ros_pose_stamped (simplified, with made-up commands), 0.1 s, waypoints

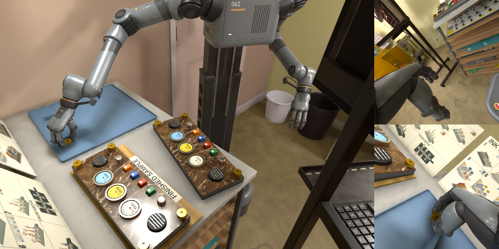R 257 -758 904, 1 -3 -100, 73 -68 2, 19, tips 16 26 123, 25 62 125, 6 61 124, -13 41 58. L 252 250 842, 0 0 -100, -87 50 0, 80, tips 17 2 123, 28 -94 124, 6 -95 125, -17 -96 121. Base. Camera 1065 -492 1533, -77 20 -60, 24 97 1
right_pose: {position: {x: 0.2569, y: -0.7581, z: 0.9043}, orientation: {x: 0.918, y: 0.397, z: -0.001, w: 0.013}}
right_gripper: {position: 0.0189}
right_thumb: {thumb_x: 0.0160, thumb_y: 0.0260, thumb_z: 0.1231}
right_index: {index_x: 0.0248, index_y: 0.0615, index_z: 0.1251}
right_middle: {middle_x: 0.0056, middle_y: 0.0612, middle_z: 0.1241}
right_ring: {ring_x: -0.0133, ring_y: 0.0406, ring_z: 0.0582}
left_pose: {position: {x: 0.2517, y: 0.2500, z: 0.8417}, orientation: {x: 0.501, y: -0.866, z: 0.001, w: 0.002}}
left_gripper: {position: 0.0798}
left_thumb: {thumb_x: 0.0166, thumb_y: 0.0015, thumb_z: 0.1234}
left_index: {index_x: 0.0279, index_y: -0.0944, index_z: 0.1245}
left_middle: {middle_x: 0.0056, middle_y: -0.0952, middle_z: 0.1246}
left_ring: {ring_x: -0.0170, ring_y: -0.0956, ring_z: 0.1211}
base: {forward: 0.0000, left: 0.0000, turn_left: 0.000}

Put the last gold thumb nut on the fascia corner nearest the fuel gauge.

right_pose: {position: {x: 0.2605, y: -0.7535, z: 0.9385}, orientation: {x: 0.918, y: 0.397, z: -0.001, w: 0.014}}
right_gripper: {position: 0.0048}
right_thumb: {thumb_x: 0.0185, thumb_y: 0.0459, thumb_z: 0.1174}
right_index: {index_x: 0.0238, index_y: 0.0504, index_z: 0.1216}
right_middle: {middle_x: 0.0056, middle_y: 0.0543, middle_z: 0.1214}
right_ring: {ring_x: -0.0132, ring_y: 0.0411, ring_z: 0.0574}
left_pose: {position: {x: 0.2516, y: 0.2503, z: 0.8410}, orientation: {x: 0.501, y: -0.866, z: 0.002, w: 0.002}}
left_gripper: {position: 0.0795}
left_thumb: {thumb_x: 0.0170, thumb_y: 0.0019, thumb_z: 0.1237}
left_index: {index_x: 0.0280, index_y: -0.0942, index_z: 0.1245}
left_middle: {middle_x: 0.0056, middle_y: -0.0945, middle_z: 0.1246}
left_ring: {ring_x: -0.0165, ring_y: -0.0955, ring_z: 0.1211}
